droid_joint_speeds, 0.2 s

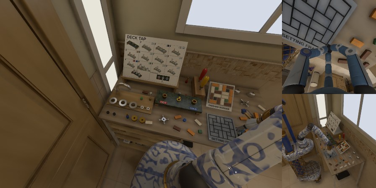R joints 45 39 -2 101 2 40 40, 386 -347 59, 0 1 -100, 2 -100 -1, 12, tips 0 -12 144, 14 5 146, -14 5 146. Torso joints 585. Base. Camera 12 170 752, 58 15 -80, 25 -97 0

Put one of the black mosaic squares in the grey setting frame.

[-0.46, 0.13, -0.04, -0.26, 0.04, 0.15, 0.49, 1.00, 0.000, 0.000, 0.000, 0.000, 0.000, 0.000, 0.000, 0.000, 0.000, 0.000, 0.000, 0.000, 0.00]
